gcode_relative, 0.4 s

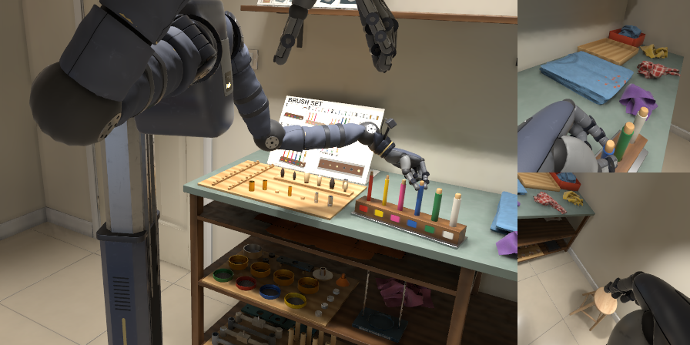R 316 -469 582, 0 0 -100, 100 0 0, 96, tips 15 -12 123, 21 106 124, 4 106 125, -13 107 122, -28 104 102. L 653 329 141, 29 -65 -71, -92 -40 -1, 3, tips 15 -35 124, 16 -61 126, 7 -44 67, -10 -42 59, -21 -41 54. Base. Camera 282 -1073 643, -7 94 -33, 100 9 3

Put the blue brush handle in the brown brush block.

T2 G91 G1 X0.7 Y-0.7 Z-8.5 A10.7 B5.0 C0.5 S0.0
T2 M100 (thumb) -0.4 4.2 1.8
T2 M100 (index) -0.9 -4.4 1.7
